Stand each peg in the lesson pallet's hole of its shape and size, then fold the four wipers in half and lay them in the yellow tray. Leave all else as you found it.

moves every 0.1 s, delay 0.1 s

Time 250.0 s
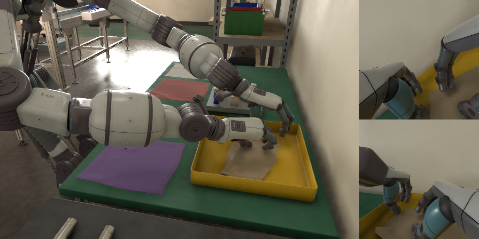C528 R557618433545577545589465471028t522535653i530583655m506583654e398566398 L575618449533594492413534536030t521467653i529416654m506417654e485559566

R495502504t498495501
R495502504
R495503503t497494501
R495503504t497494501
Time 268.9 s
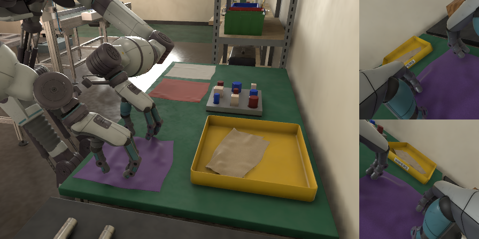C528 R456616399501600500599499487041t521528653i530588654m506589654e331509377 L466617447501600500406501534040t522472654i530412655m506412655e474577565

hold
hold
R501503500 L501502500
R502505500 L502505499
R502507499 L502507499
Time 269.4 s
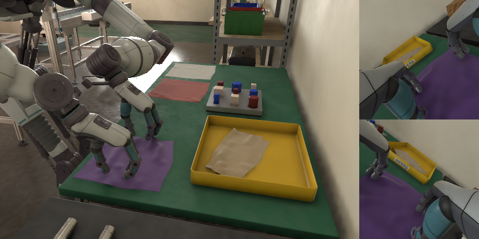C528 R457616399501600500599499487041t521528653i530588654m506589654e332509377 L466617447501600499406501534040t522472654i530412655m506412655e474577566

R502507499 L502507499
R501507499 L502507500
R500507500 L501506500e501499501
R500505500 L500505500
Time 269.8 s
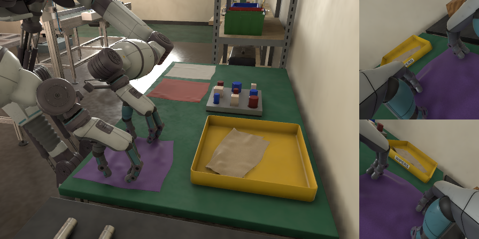C528 R457619399501600500599499487041t521528653i530588654m506589654e333510377 L467620446501600499406501534040t522472654i530412655m506412655e474577566

R500504501 L500503500
R500503500 L500502500
R500503500500500501500 L500503500
hold
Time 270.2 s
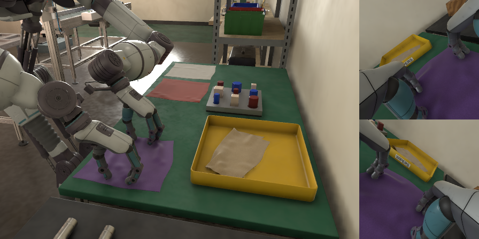C528 R457621399501600500599499487041t522528653i530588654m506589654e334511376 L467621446501600499406501534040t522472654i530412655m506411655e474577566

Rm500499500
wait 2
Rt500503500i500498500m500497500 Lt500496500i500504500m500504500
Rt500504500i500496500m500496500 Lt500494500i500505500m500506500
Rm500495500 Li500506500
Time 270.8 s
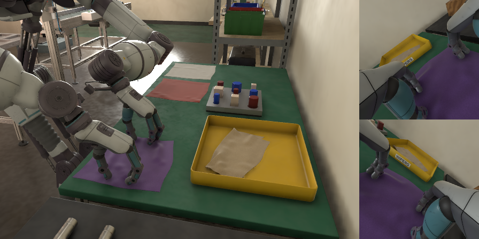C528 R457621399501600500599499487040t521528653i530588654m506588654e334511376 L467621446501600499406501534037t521471654i529414655m506413655e474577566

Rt500505500i500496500m500495500 Lt500494500i500506500m500506500
Ri500496500m500495500 Lt500493500i500506500m500506500
Rt500505500i500495500m500495500 Li500506500m500506500
Rt500505500i500495500m500495500 Lt500491499i500506500m500506500
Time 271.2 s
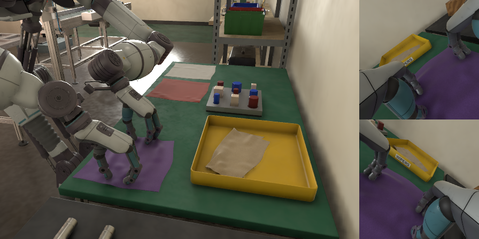C528 R457620399500600500599499487033t521530653i530584655m506583654e334511376 L467621447501600499406501534028t521469654i529422655m506421655e474577566

Rt500506500i500495500m500495500 Lt500496499i500506500m500506500
Rt500505500i500494500m500495500 Li500506500m500506500
Rt500506500i500493500m500495500 Li500506500m500506500
Rt500506500i500498500m500495500 Li500506499m500506499
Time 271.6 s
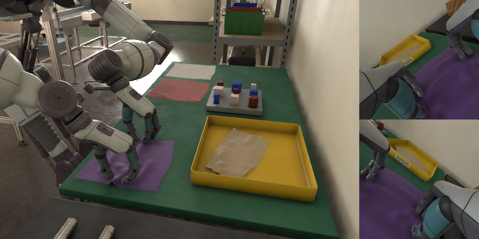C528 R458620399501600500599499487024t521535654i530581655m506577655e334511376 L467621446501600499406501534021t521469654i529428655m506427655e474577566

Rt500506500m500495500 L501503500i500507499m500507499
Rt500506500i500499499m500495500 Li500506500m500506499
Rt500506500m500494500 Li500505500m500505500
Rt500507499m500494500 Li500506499m500505500
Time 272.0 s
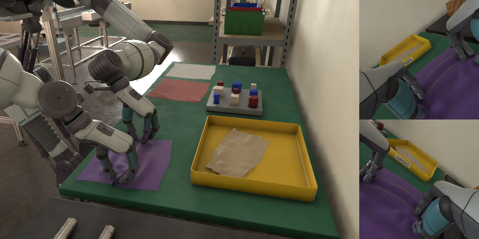C528 R457620399501600500599499487015t521541654i530581655m506571655e333511376 L467621447501600499406501534014t521469654i529435655m506434654e474578566

Rt500507499m500494499 Lt501489498m500502499
Rt500507499m500494500 Lt502474493i499514494m501506496
Rt500507499m500494500 Lt504462487i499523489m501510494
Rt500508499m500495500 Lt504463485i499524488m501511495
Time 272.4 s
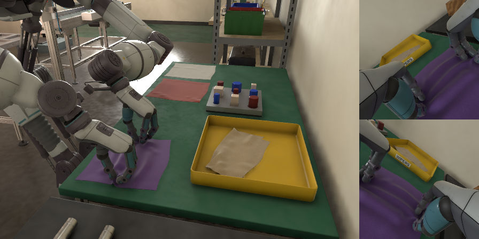C528 R457620399500600500599500487008t521543654i530579655m506565655e334511376 L467621447501600499406501534000t522456651i529443653m506439652e474578566

Rt500508499m500498499
Rt501511497i500494499m500496498 Lt504469487
Rt502525490i500484495m501491495 Lt504468486i499522489m501510495
Rt504538482i499476491m502485492 Lm501511495
